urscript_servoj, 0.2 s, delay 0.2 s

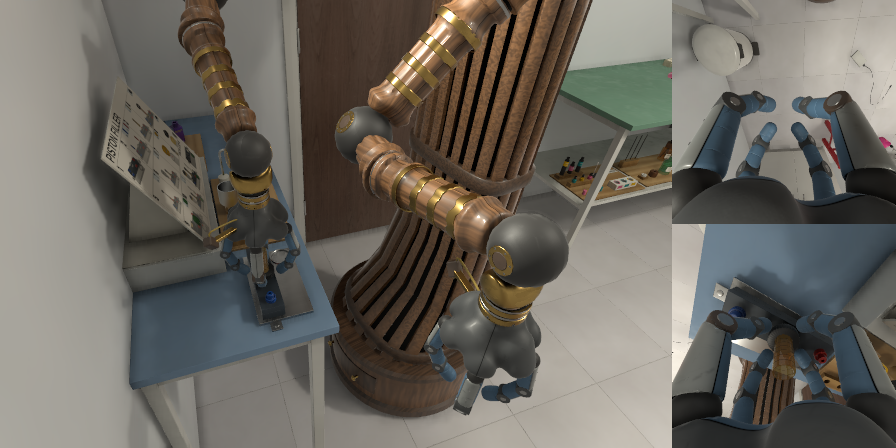R joints 7 75 -118 85 75 -62 -158, 579 101 863, 0 -1 -100, -44 -90 0, 55, tips 0 -37 178, 38 0 179, 0 37 179, -38 0 179. L joints -27 42 99 115 -43 -104 -56, 416 546 924, -2 -2 -100, -86 -50 2, 40, tips 0 30 179, 30 0 179, 0 -30 179, -30 0 179. Torso joints 510. Base. Camera 775 732 1514, -40 -66 -63, -86 51 2
servoj([0.1141, 1.3108, -2.0621, 1.4882, 1.3105, -1.0801, -2.7513]) # right
rq_move(183) # right
set_thumb([0.000, -0.037, 0.178]) # right
set_index([0.038, 0.000, 0.179]) # right
set_middle([0.000, 0.037, 0.179]) # right
set_ring([-0.038, 0.000, 0.179]) # right
servoj([-0.4777, 0.7250, 1.7296, 2.0043, -0.7456, -1.8088, -0.9737]) # left
rq_move(203) # left
set_thumb([0.000, 0.030, 0.179]) # left
set_index([0.030, 0.000, 0.179]) # left
set_middle([0.000, -0.030, 0.179]) # left
set_ring([-0.030, 0.000, 0.179]) # left
set_torso([0.510])
set_base([0.000, 0.000, 0.0000])

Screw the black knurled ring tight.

servoj([0.1090, 1.3180, -2.0730, 1.4856, 1.3188, -1.0680, -2.8432]) # right
set_index([0.039, 0.000, 0.179]) # right
set_ring([-0.039, 0.000, 0.179]) # right
servoj([-0.4787, 0.7246, 1.7309, 2.0034, -0.7447, -1.8077, -0.9730]) # left
rq_move(202) # left
set_base([0.000, 0.000, -0.0002])
